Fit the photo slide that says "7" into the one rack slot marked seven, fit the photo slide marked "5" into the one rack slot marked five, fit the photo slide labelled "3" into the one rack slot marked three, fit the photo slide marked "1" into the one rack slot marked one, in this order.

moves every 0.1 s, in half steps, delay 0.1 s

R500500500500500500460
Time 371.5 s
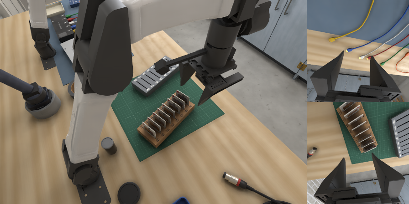C553 R518602329500600502453499588075 L448607459500600499452501588075

R497498497500506500460
R491498492501516498460
R481498487503528497464
R474496485503534497500
R473496485505538496500
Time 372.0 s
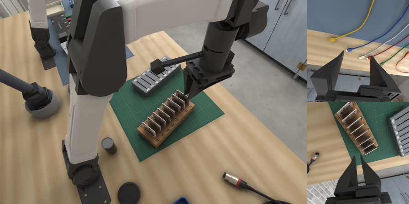C553 R515603328500600502467498594015 L448607459500600499452501588075

R473496487505540494500
R473498485505542494500
R475500487503540495500
R474502485503540495500
R476504484503540495500
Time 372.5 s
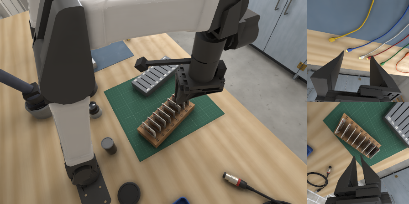C553 R508603324503600502499498600015 L448607459500600499452501588075

R476502484503542495500
R474502485503542495500
R474502485503540495500
R476502484503540495500
R476502484501540496500
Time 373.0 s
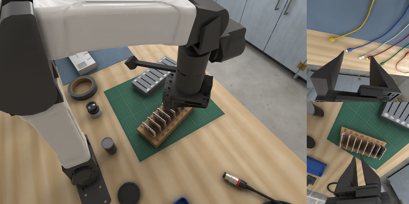C553 R501604321504600503531496595015 L448607459500600499452501588075

R476504484500542494500
R476504484500542494500
R478506484503542495500
R478506484503538495500
R479508486501536496500
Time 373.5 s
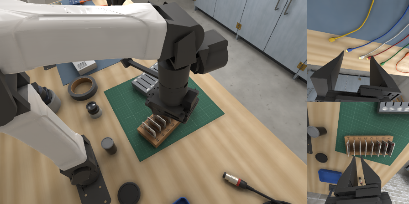C553 R493605318507600502562494578015 L448607459500600499452501588075

R484512488501528496500
R493520492501520496500
R500520494501512496500
hold
hold
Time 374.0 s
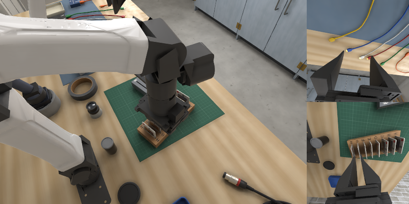C553 R491608317507600502570493571015 L448607459500600499452501588075

R503500497
hold
R503508497497502497500
R502522499493500498500
R504528499
R504528501494498500500
R504530499496500499500
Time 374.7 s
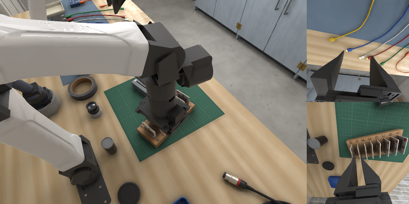C553 R492612317509600500570494571015 L448607459500600499452501588075

R502534499
R501532496
R505524494
R505516494498500499500
R503512495
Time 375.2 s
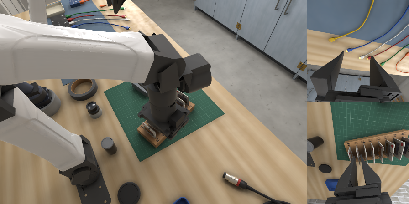C553 R492616317509600500570494571015 L448607459500600499452501588075

hold
hold
R500506494498500501485
hold
hold
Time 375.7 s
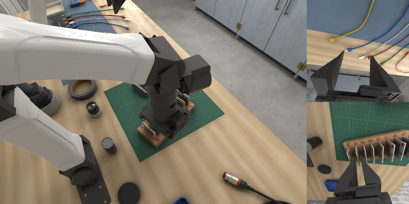C553 R492617317509600500570494571001 L448607459500600499452501588075

hold
hold
hold
hold
R503480497499500496500
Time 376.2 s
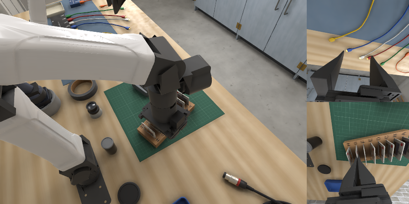C553 R492617317509600500570494571001 L448607459500600499452501588075

R506452500
R506420506500500494500
R501406516501500496500
R491422547502500499500
R483448576504502505500
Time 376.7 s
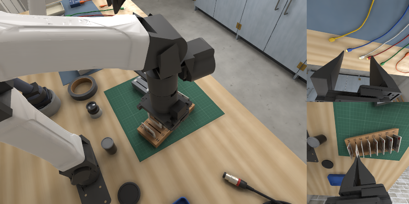C553 R492603319510600500570493571001 L448607459500600499452501588075

R486476598504502505500
R490490610506502505500
R488496610506500505500
R486498611506500505500
R482500612506500505500
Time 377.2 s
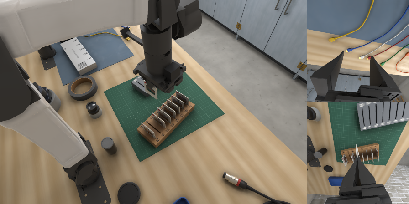C553 R490599344508600505571491570001 L448607459500600499452501588075

R478506607504500505500
R478530580502500506500
R480556552498500507500
R487558525
R495548510
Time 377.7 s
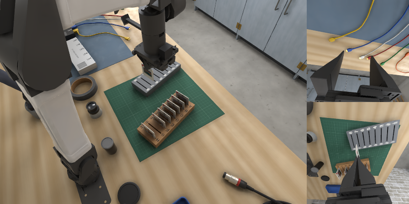C553 R486605363505600506572492569001 L448607459500600499452501588075

R497530503
hold
hold
R496510501501502502500
hold
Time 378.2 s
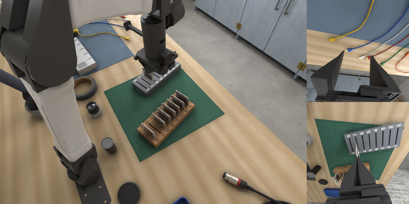C553 R487609363505600506572493569001 L448607459500600499452501588075

hold
R490498509505500503500
R483494513511500503500
R482496516514500504500
R482498516514500506500
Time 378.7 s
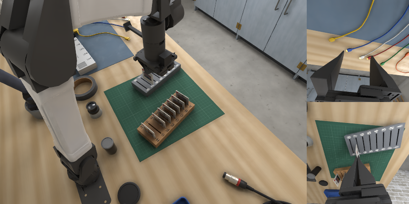C553 R485610364504600508572492569001 L448607459500600499452501588075

R488496516512498505500
R490494514
R493494511508500500500
R496494507506500500500
hold
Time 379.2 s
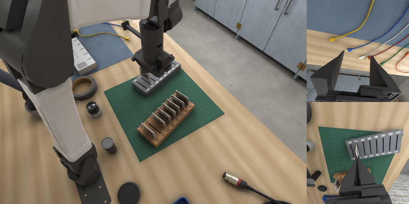C553 R483610366501599513572490569001 L448607459500600499452501588075

hold
R501510502501498504500
R504524499497498505500
R502524499
R502516499
hold
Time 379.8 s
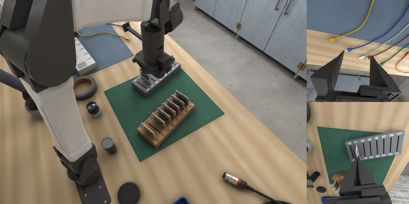C553 R484612366500599512571491569001 L448607459500600499452501588075

hold
R500510500497500497500
R500512500495500491500
R498526499490500488500
R494538502488500489500
R498536501489500493500
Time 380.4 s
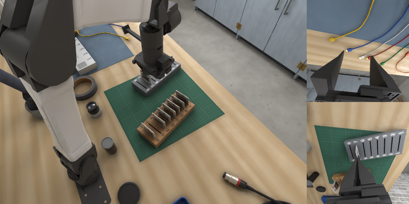C553 R483615366505600509571491570001 L448607459500600499452501588075

R501530498
hold
hold
hold
R501514498498500499514
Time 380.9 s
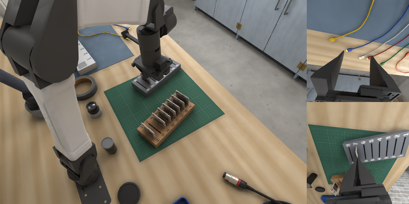C553 R483617366506600506571491570001 L448607459500600499452501588075

hold
hold
R501512498
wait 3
R502476501499500498500
R506444500503500497500
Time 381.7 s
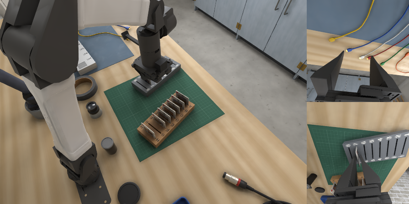C553 R483618366506600506571491570015 L448607459500600499452501588075

R518424482503500495500
R525426457500500494500
R535450429498500494500
R540480411498500494500
R541498400498500494500
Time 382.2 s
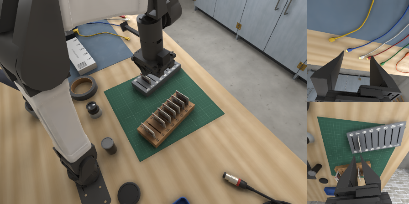C553 R489606354508600505571491570015 L448607459500600499452501588075

R538504397494500495500
R539502400494500494500
R539502402
R535506408496500495500
R529514422
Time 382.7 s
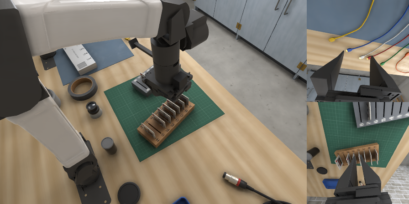C553 R498607330510599501570492571015 L448607459500600499452501588075

R518524449498500499500
R510530472498500501500
R505522488
hold
hold
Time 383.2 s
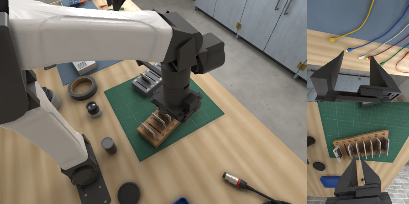C553 R500611324511599500570492571015 L448607459500600499452501588075

hold
R495512506501500504500
R491518513504500505500
R493526511503500503500
R497532505
R499530502
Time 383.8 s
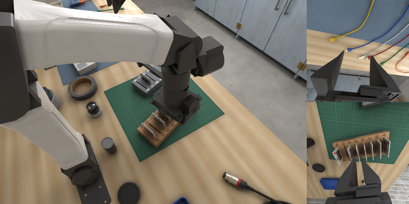C553 R499614325510600501570492571015 L448607459500600499452501588075

R499522504
hold
hold
hold
R497508503501500502485
hold
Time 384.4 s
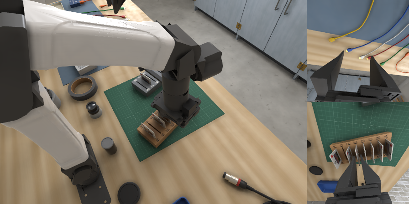C553 R500616325510599501570492571015 L448607459500600499452501588075

hold
hold
hold
hold
R501478504502500499500
R502446508503500497500
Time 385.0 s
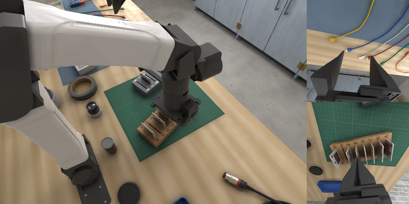C553 R499616325509600501570492571001 L448607459500600499452501588075

R500414515
R496402526506500498500
R485420555507500502500
R478452584507500508500
R476480606505500511500
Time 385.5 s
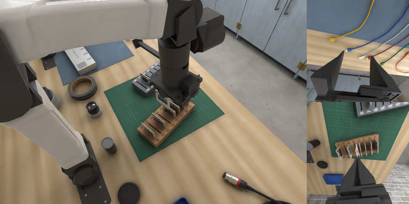C553 R498599335509600504570491571001 L448607459500600499452501588075

R480494613507502510500
R479498615507502508500
R474498614507500510500
R474498613507500510500
R472506607505500511500
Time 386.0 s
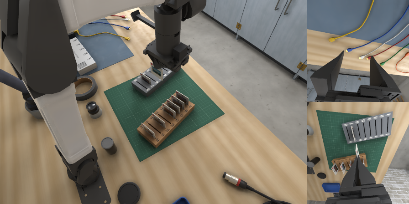C553 R494598362503599511572490569001 L448607459500600499452501588075

R474536579503500510500
R477564549
R488564522
R499552509
R499534502
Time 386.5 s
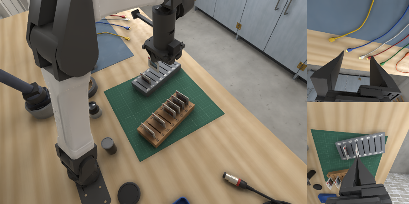C553 R492608373501599513572491569001 L448607459500600499452501588075

hold
R494514502
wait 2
R498516499499498502500
R498518499497496503500
R499520498495498504500
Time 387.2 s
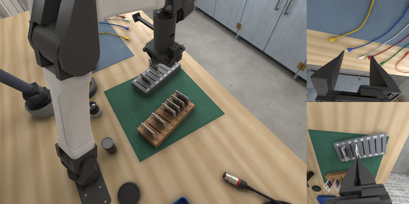C553 R492610373501599512571491569001 L448607459500600499452501588075

R503520497492502502500
R506518498494504502500
R508516498494506500500
R504512499
hold
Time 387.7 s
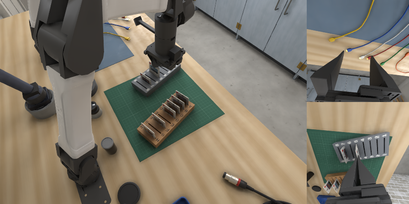C553 R492613373500600509573494569001 L448607459500600499452501588075

hold
R500502500500496494500
R496502501503492489500
R494520500496496487500
R494532500490500488500
R498528499
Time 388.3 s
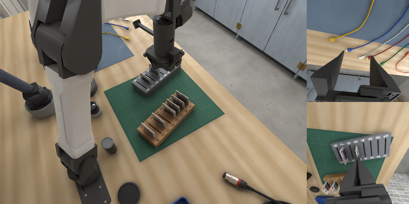C553 R491616374505600507571491570001 L448607459500600499452501588075

R501524498
R501522496
hold
hold
R501518496496500499514
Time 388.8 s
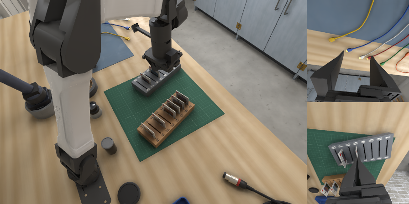C553 R491617374507600507571491570001 L448607459500600499452501588075

hold
hold
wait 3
R506474498499500498500
R511434495503500497500
R521414473503500495500
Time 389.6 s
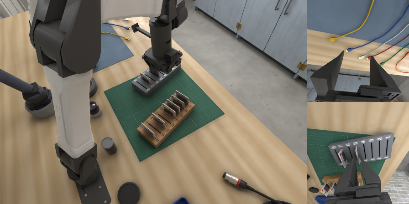C553 R491613373506600506571492570015 L448607459500600499452501588075

R535422443502500493500
R548452416500500492500
R554482404500500492500
R553504394496498495500
R553508392494498495500
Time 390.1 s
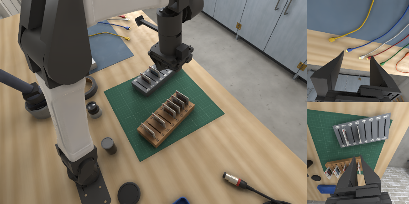C553 R501605356509599505571490570015 L448607459500600499452501588075

R551508399494498495500
R544512411496500495500
R530524441497500497500
R519534465498500499500
R511524482
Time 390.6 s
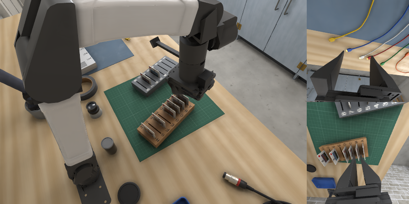C553 R510610337510600502570492571015 L448607459500600499452501588075

R506514492498500501500
hold
hold
R499506498504502499500
R496506501508504498500
R494520502
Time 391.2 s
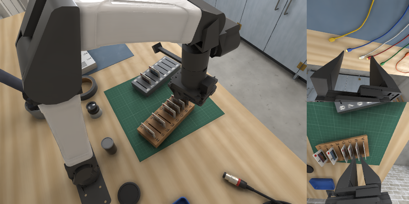C553 R511612336510599503570491571015 L448607459500600499452501588075

R497530503502500499500
R500526506
R501518510
hold
R495514504
